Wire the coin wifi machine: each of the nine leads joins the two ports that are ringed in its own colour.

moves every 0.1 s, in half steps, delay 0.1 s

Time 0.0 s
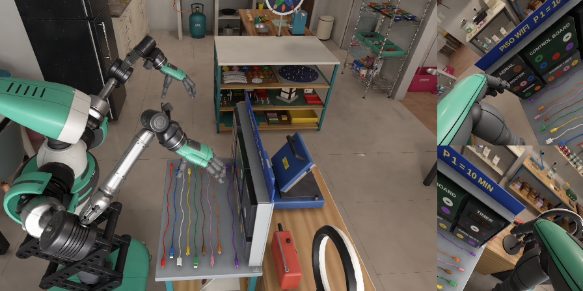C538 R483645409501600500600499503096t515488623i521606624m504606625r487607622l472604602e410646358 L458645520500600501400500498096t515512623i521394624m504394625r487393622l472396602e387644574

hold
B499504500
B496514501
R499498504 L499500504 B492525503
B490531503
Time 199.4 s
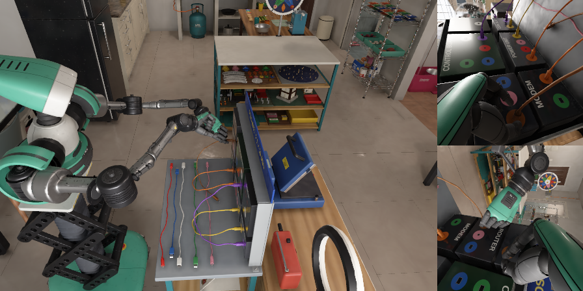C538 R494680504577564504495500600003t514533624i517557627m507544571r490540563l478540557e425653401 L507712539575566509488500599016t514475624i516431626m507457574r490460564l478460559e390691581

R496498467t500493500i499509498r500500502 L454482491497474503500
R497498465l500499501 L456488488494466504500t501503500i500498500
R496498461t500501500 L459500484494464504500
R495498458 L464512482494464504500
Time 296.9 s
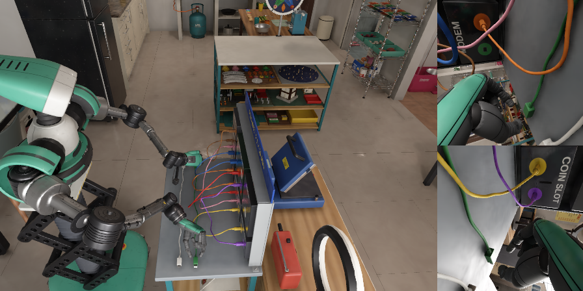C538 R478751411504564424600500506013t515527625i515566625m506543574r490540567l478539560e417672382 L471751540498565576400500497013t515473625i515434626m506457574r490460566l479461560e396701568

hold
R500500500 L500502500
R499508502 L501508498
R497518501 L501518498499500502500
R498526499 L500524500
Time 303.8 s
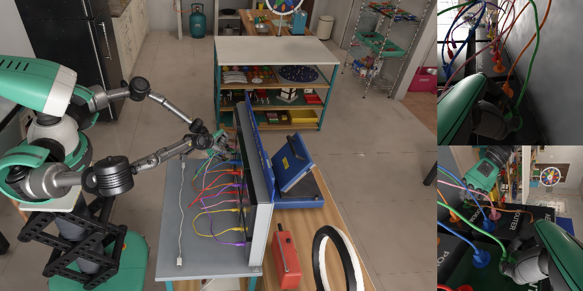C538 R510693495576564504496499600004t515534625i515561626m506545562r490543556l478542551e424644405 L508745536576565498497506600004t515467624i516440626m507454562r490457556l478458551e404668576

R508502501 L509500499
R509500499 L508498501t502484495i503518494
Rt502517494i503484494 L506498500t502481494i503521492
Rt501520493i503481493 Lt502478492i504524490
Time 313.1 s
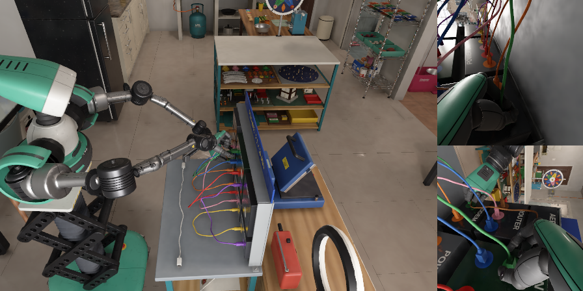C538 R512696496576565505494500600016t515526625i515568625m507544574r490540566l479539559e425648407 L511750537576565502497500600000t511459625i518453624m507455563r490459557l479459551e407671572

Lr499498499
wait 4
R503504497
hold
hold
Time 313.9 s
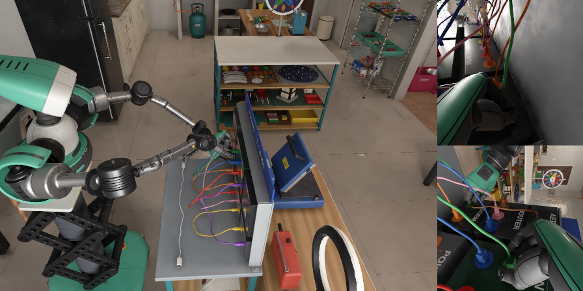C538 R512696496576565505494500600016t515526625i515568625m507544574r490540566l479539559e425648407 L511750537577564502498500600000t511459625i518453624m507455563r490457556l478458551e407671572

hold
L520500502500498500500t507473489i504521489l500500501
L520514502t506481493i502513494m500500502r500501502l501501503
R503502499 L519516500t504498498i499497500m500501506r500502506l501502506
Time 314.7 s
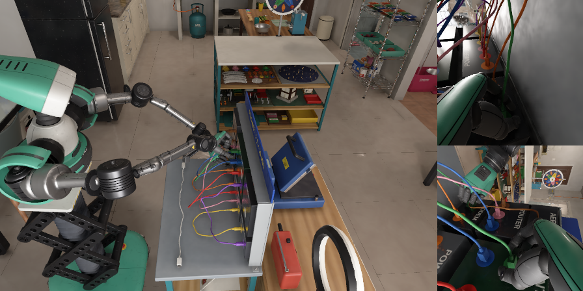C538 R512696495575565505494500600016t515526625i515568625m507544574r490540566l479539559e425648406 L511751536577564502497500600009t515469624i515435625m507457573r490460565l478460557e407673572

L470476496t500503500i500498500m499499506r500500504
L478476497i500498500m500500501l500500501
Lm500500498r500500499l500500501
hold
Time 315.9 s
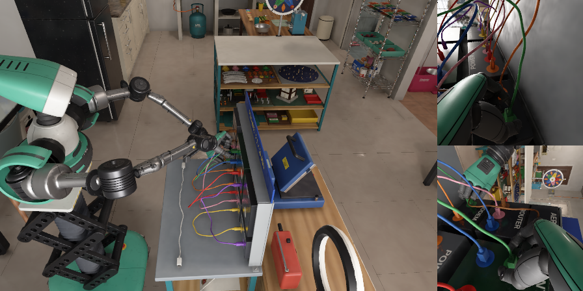C538 R512696495575565505494500600016t515526625i515568625m507544574r490540566l479539559e425648407 L507748536576565503496500600013t515473624i515433625m506456575r490460566l479461560e404668576

hold
L494494498
L489490496t500497500i500503500
L487490496t500496499i500503499m500500499
L489494496t501488497i501511497m500500497r500499498l500499498
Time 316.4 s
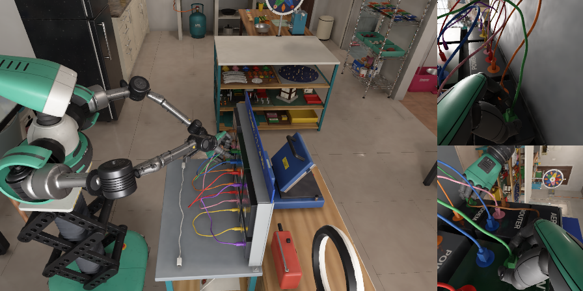C538 R512696495575565505494500600016t515526625i515568625m507544574r490540566l479539559e425648407 L506746536576565503496500600011t515471624i515435625m506456575r490460566l479461560e402667578

L492496498t500498500i500502500m500500499r500500499l500500499
L499498497498502499500t501492498i501508498m500500499r500500498l500500499
L501498498t499505502i499496502m500500502r500500501l500500501
L500500500500500500500t499502501i499498501m500500501
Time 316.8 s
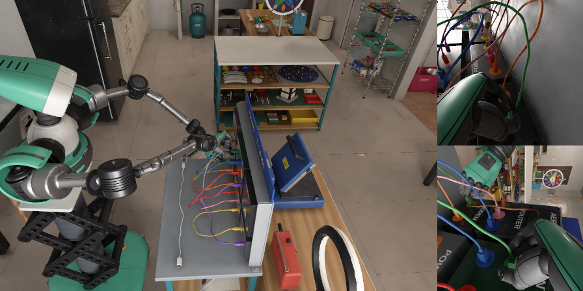C538 R512696495575565505494500600016t515526625i515568625m507544574r490540566l479539559e425648407 L505746535576564502497501600000t516464623i516442624m506456573r490460565l479461559e402667579

Lt499500502i499500502m500500501
Lt500496500i500504500
Lt500494500i500505500
Lt500494500i501506500
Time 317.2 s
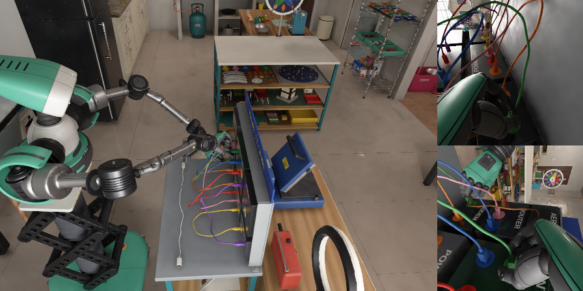C538 R512696495575565505494500600016t515526625i515568625m507544574r490540566l479539559e425648407 L504746535576564503496500600000t515464625i516442626m506456574r490460566l479461559e402667579

Li501505500
Lt500495500i500501500
L500498500t500492497i501509497
Lt501483493i503519493m500500497r500500497l500500498
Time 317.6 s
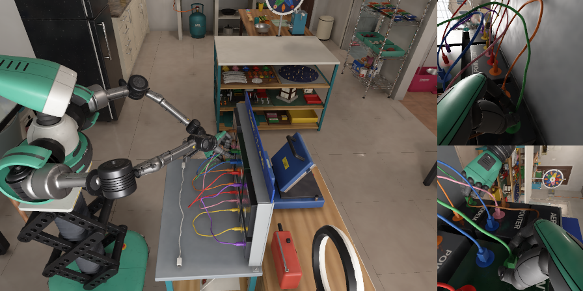C538 R512696495575565505494500600016t515526625i515568625m507544574r490540566l479539559e425648407 L504746535576565503496500600000t515460625i516443627m506456574r490460566l479461559e402667579

L504498499t502475489i505528488
L506498502t503473488i506529487m500500497r500500497l501500497
L511498504m500500497r500500497
L515496505m500500497r500500497l501499498
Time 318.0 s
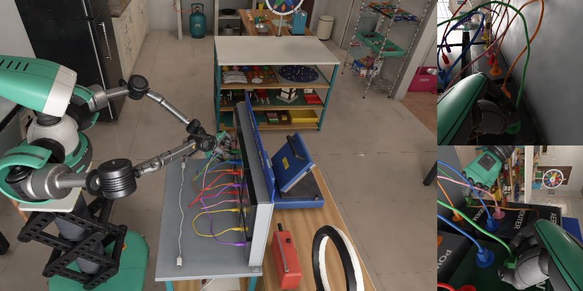C538 R512696495576565505494500600016t515526625i515568625m507544574r490540566l479539559e425648407 L504746535576565502497500600000t515460625i516446626m506456571r490460563l479461557e402667578

L515496505m500500497r500500497l501499498
Lm500500497r500500497l500500498
L513498504m500500497l500500498
Lm500500497r500499497l500500498
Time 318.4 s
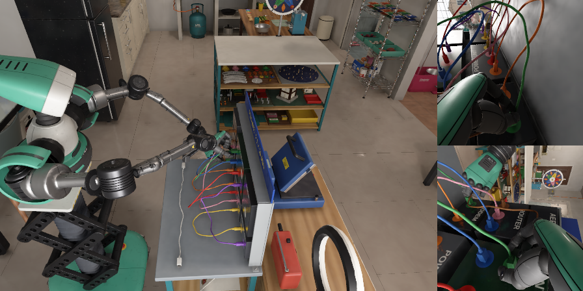C538 R511696495576565505494500600016t515526625i515568625m507544574r490540566l479539559e425648407 L505746535576565502497500600000t516460625i516446626m506456567r490460559l479460554e402667578

hold
L517496506m500499498l500499498
L522496505
L523496506m500499498r499499499
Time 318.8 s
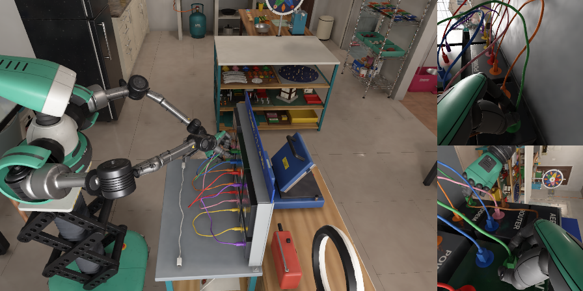C538 R511696495576565505494500600016t515526625i515568625m507544574r490540566l479539559e425648407 L505746536576565502497501600000t516461625i516446626m506455564r490459557l478459552e403667577

L525496506
L527496507
L529496507
hold
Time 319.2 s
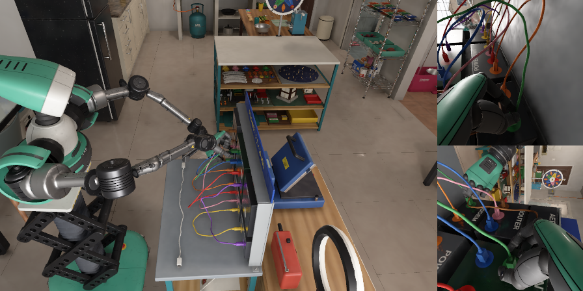C538 R511696495576565505494500600016t515526625i515568625m507544574r490540566l479539559e425648407 L506746536576565502497501600000t516461625i516446626m506455563r490458556l478459551e404667576

L521498507
hold
hold
L511498504
L499498502500500500500r500499499l500499500
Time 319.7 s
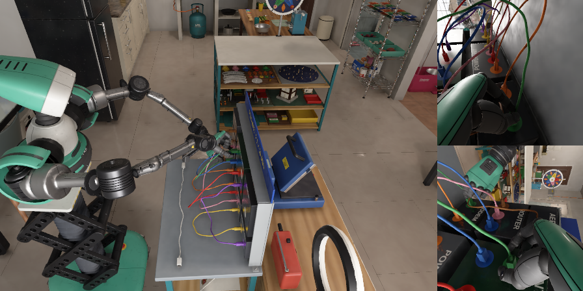C538 R511696495576565505494500600016t515526625i515568625m507544574r490540566l479539559e425648407 L506745535576565502497501600000t516460625i516446626m506455563r490458556l478459551e404667577

L499498502t501482492i503518492m500500502r500500501l500500501
L500498500t500500498i501500498m500501504r500501504l500501503
Lt499512499i499487499m500502509r500502509l501502507
Lt499515500i499485499m500501505l501502506
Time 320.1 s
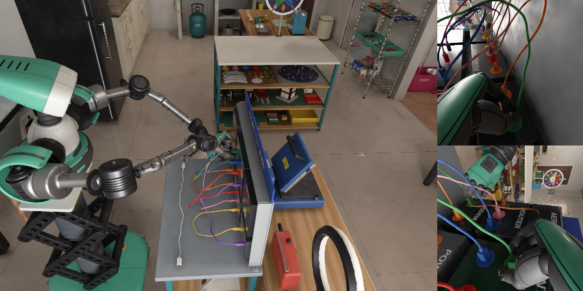C538 R512697495575565505494500600016t515526625i515568625m507544574r490540566l479539559e425648406 L506745535576565501498501600000t516462624i517444626m506456566r490459559l478459553e403666577

Lt499514500i498486500m500500503
Lt500506500i499495500m500500502r500500502l500500502
Lt500501500m500500502
Lm500500502l500500501
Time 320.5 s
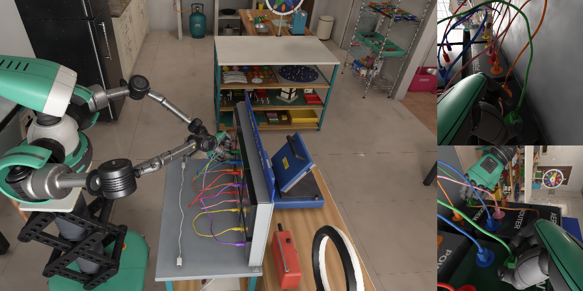C538 R512696495575565505494500600016t515526625i515568625m507544574r490540566l479539559e425648407 L506745535576565501497501600017t515476624i515431625m506457571r490460566l478461559e403666577

Lm500500502
R496496501t500501500i500498500 L496498501m500500502
R482486498t500506499i500495499m499500499r500500499 L482494503m500500502
R462476494500502500500t500501500i500499500m499500500r500501500 L463488503
R443470488500508500500r500501500e476428477 L440482504
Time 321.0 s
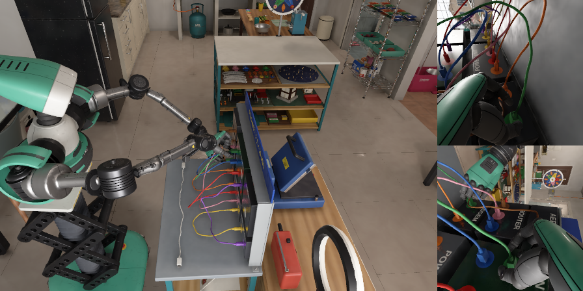C538 R510695495576565504494500600012t515528624i516566625m506544574r490540566l479539559e424644404 L504745536576565502497501600016t515475624i515431625m506457574r490460566l478461559e400665580

R432474478500514500500r500500501e470428469 L422480506
R430490458500522500500 L416482506500498500500
R436512439499532502500i499500500 L421490504499492502500t500498500i500502500
R451522429502536501500 L444492498499482502500t500497500
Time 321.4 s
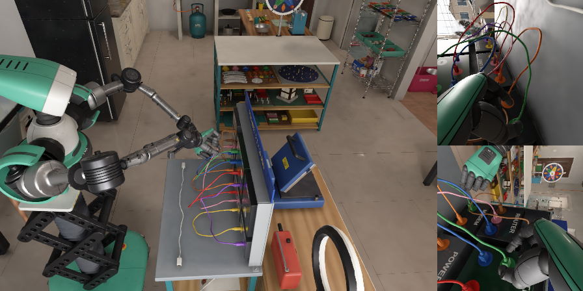C538 R496692488576565495506501600014t515527625i516567625m506544574r490540566l479539559e419636394 L488741537576565503496500600016t515475624i515431625m506457574r490460566l478461559e387661590

R463532427500536500500 L463496496500472500500t501489498i502510498m500500498r500500498l501500498
R467536428500536500500 L470500496500468500500t500499500i500501500m500499500r500500501l501500500
R468538431500538500500e491518470 L471500499500464500500t501491498i501509498m500500499r500500499l500500499
R469536433499538502500 L473498500500464500500t500505501i499496501m500500502r500500501l500500501e472536510
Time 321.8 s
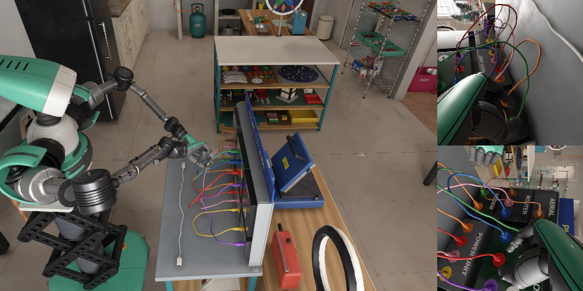C538 R488698472572565476532499595014t515527625i515567625m506544574r490540567l479539559e416641384 L479740537574565518476501597008t515469624i516436624m507456573r490460565l479461559e379666595

R469536433497536501500 L475498500500464500500t499504501m500500501
R472534432497536501500 L477500499502464501500t499506501
R471536434498536499500 L478502497502462501500
R473536434498536499500 L478502497500462500500
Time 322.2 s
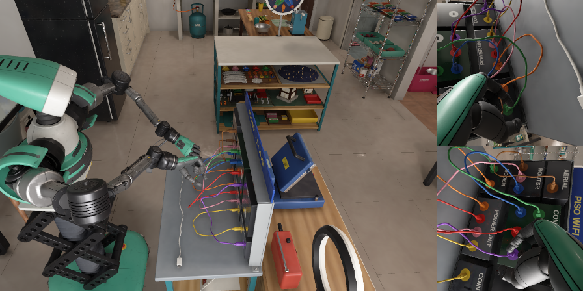C538 R481705457563565458555500583014t515527625i515567625m506544574r490540567l479539559e414645379 L474740538566566537451500587012t515472624i515434625m507456574r490460566l479461559e377671595

R472536436498536499500 L480502498501464498500
R474536437499536502500e498510493 L480502498501464498500
R474538439499536502500 L480504498502464501500
R474540437498536499500 L480504498502464501500
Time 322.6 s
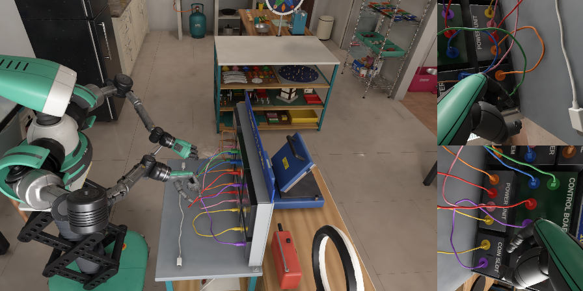C538 R475713443550565443575500566014t515527625i515567625m506544574r490540567l479539559e414648377 L469741538554565553429501571013t515473624i515433625m507456574r490460566l479461559e381674592

R474544439498536499500 L480506498502462501500
R474548439498536499500 L482508496502462501500e537518476
R476552439500536500500 L482510496502464501500e538518473
R477558440500536500500 L482512498500464500500e535522469
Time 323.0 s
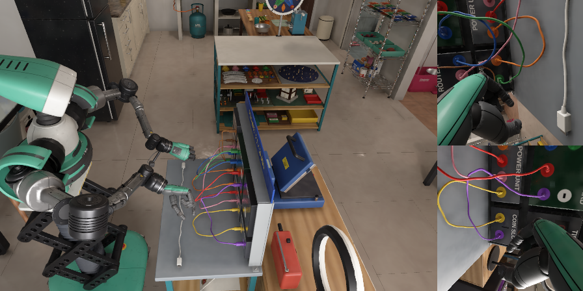C538 R469723429534565432590499544014t515527625i515567625m506544574r490540567l479539559e414654376 L464742538537565566413500549013t515473624i515433625m507456574r490460566l479461559e388678588

R477562442497536501500 L482514498500462500500e536522468
R478566446497534501500 L484516497502462501500
R481570454500532500500e508534509 L486518498503464499500
R486566464500526500500 L486520498502464501500
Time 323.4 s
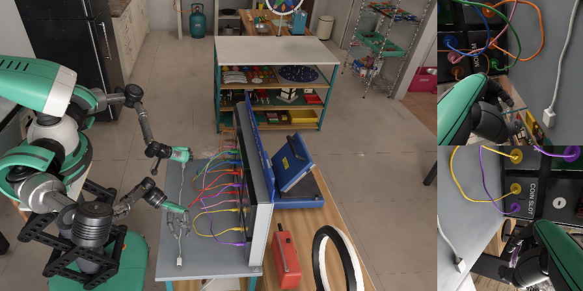C538 R464737417515565425598500520014t515527625i515567625m506544574r490540567l479539559e415662377 L460746538518565574403500524013t515473624i515433625m507456574r490460566l479461559e395684581

R490558474498520499500 L486522498502466501500
R493550483498514499500 L486524498500472500500
R498538493500508500500 L486522498500478500500
R499520497500504500500 L492512499
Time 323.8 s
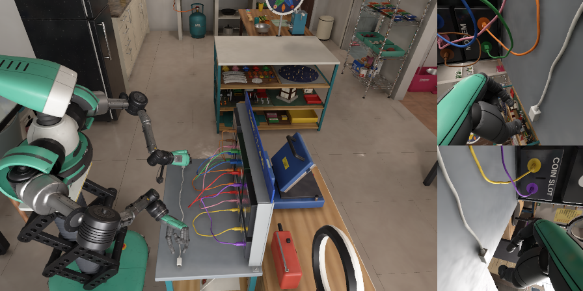C538 R462749412505564424600500506014t515527625i515567625m506544574r490540567l479539559e416669379 L456751537501565576400500501013t515473624i515433625m507456574r490460566l479461559e399689574

R500506500 L496504499
hold
hold
hold
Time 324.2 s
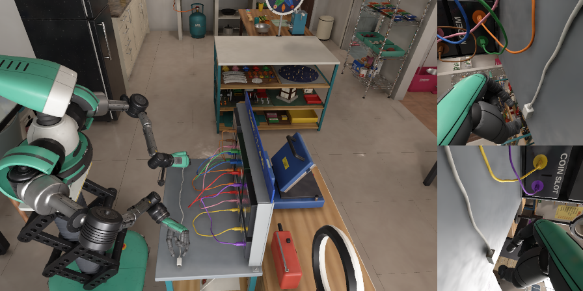C538 R462751412504564424600500505014t515527625i515567625m506544574r490540567l479539559e416669380 L455752537498565576400499498013t515473624i515433625m507456574r490460566l479461559e399690574

hold
R497498501
R497496501
hold
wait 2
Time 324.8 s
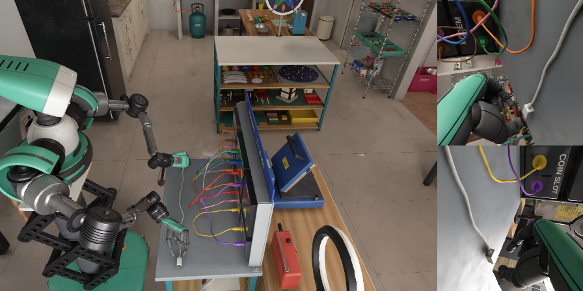C538 R462750412504564424600500505014t515527625i515567625m506544574r490540567l479539559e416669380 L455752537498565576400499498013t515473624i515433625m507456574r490460566l479461559e399690574

R501510498 L502508501501500498500
R503520499 L502518501
R501526498 L500526500
R501528498 L500528500
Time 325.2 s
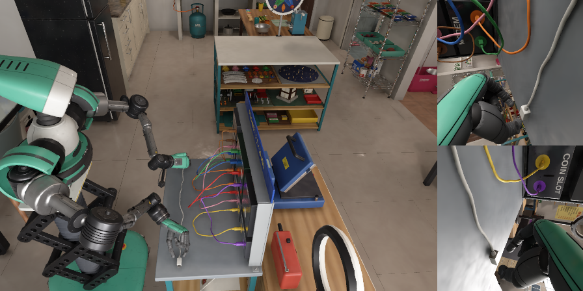C538 R462754411504564423600500505014t515527625i515567625m506544574r490540567l479539559e417671380 L456755537498565576400500498013t515473624i515433625m507456574r490460566l479461559e399691573

R500526500503500499500e503508509 L500524500
R498520499t500504500i500498500 L498518499t500498500i500502500
R500510500500500500500t500506500i500496500 L498510499t500495500i500504500
R500508500i500496500 L500508500
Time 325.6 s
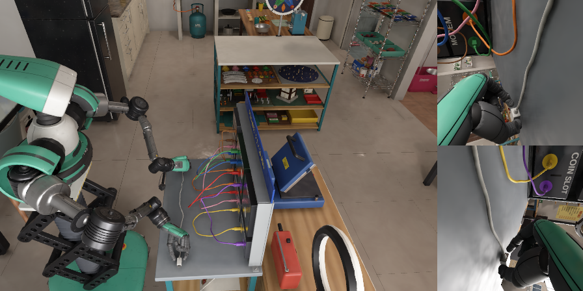C538 R462758411504565424600499505010t515530625i515566625m506544574r490540567l479539559e417673382 L455759537499565576400500498011t515471624i515435625m507456574r490460566l479461559e399693572

Rt500506500i500495500 L500504500t500496500i500504500
Rt501506500i501495500 Lt501496500i501505500
Rt501506500i501494500 Lt501496500
Rt501502499i501497499 Lt501496500i501506500
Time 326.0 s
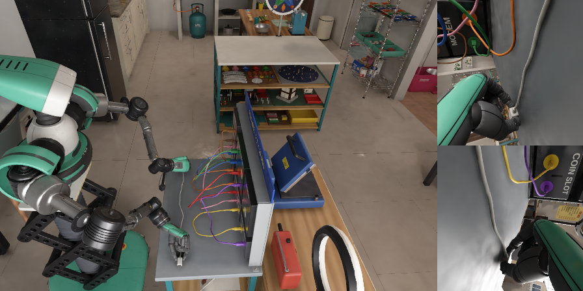C538 R462758412505565424600499505005t514534625i515564626m506544574r490540567l479539559e417673382 L456759537499565576400501498006t514467624i515437626m507456574r490460566l479461559e399693571

Rt501508497i501491497m500500499r500500498l500501499 Lt501499500i501504499
Rt502514495i503485495m500500497r500500497l500500498 Lt501493498i501510497m500500499r500500499l500500499
R498502499t502518494i503481494l501500497 Lt502487495i503516494m500500497r500500497l500500497
Rt502516494i503481493m500500497r500500497l501501497 Lt502483494i503519493l501500497
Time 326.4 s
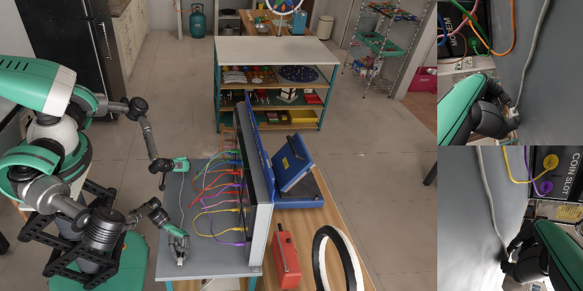C538 R462758411505565424600499505003t515536624i515563626m506544572r490540564l479539557e417673382 L456759537499565576400501498003t515466624i515438626m507456573r490460565l478461558e399693571

Rt502516494m500500497r500500497l501501497 Lm500500497r500500497
Rm500500497r500500497 Lm500500497r500500497l501499498
R500494500t503523491i505475490m500500497r500500497l500500498 L497494501t503478491i505525490m500500497l501500498
R500474500500498500500t503526489i505472488m500500497r500500497l500500498 L497472497500502500500t503474489i505528487m500500497r500500497l500500498
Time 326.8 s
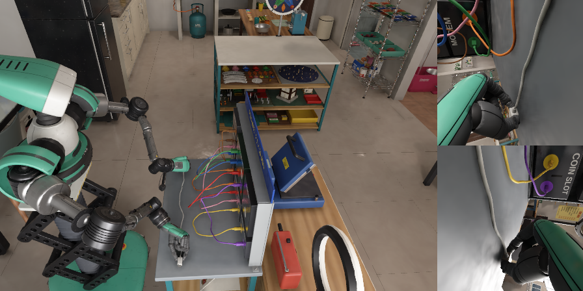C538 R462758412505565424600499505003t515536624i515562625m506544569r491540561l479540554e417673382 L455759537499565576400500498003t515465624i515439625m507456569r490460561l479460555e399693572

R504454501501490498500t503524490i505475489m500500497l500500498 L499444491501508498500t503476490i505525489m500500497l500500498e504474514
R503444503500480500500t502517494i503483494m500500497r500501497l500501498e481470462 L495422482501516498500t502484495i503517494m500500497r500499497l500500498e503462522
R503440503500470500500t501512496i502487496m500500497e470474450 L493410470500524500500t502488497i502513496m500500497l500499498e499460523
R507440504500466500500m500500497l500501499e460478443 L493406456500530500500t502487496i503514495m500500497r500499498l500499498e500460519
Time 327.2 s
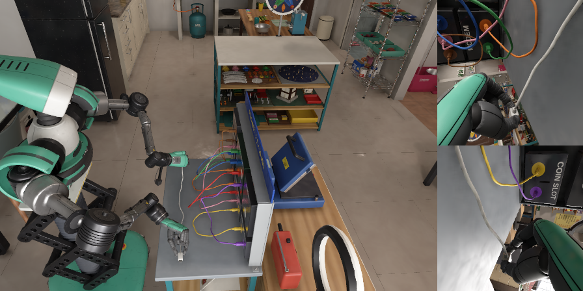C538 R463747412515565425598499519003t514535624i515562625m506544565r491541557l479541552e413667375 L455744533508565576400502509003t515466624i515439626m507456566r490459558l479460553e399686576

R511442504500464500500t502514495i503485495m500501498r499501499l500501499e457482446 L496408446500534500500t502483494i503517494r500499498e505462510
R516446503500464500500t502517494i503482494 L499414439501536503500t502480492i503520492m500499498l500499499e511466504
R517452506500464500500t502515495i502485495r499501499 L503418434501538503500t502478491i503523491r500499499e515468499
R520454509500464500500t502517494i502483494r500502499e457486459 L507424428500538500500t502485494i502516494r499499499l500499499e517470493
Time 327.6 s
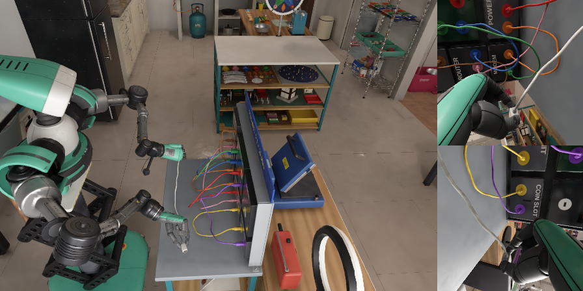C538 R467736413534564432590499544004t514535624i515562626m506545563r490542556l478542551e405662364 L456725521527564572406501535003t515465624i515439625m507455563r490458556l478459551e401679577

R524456510500464500500t503520492i504480492e452494459 L509430427500538500500t502488496i502513496r499498499e518472489
R525458506499464497500t503523491i504477491e457490465 L511436428500538500500e517474487
R527462509501462498500t503525489i504475489e461484472 L513442427500538500500t502486496i503514495e520474485
R529464509500462500500t504527488i504472487 L516446425500538500500t502483495i503517494e520474483
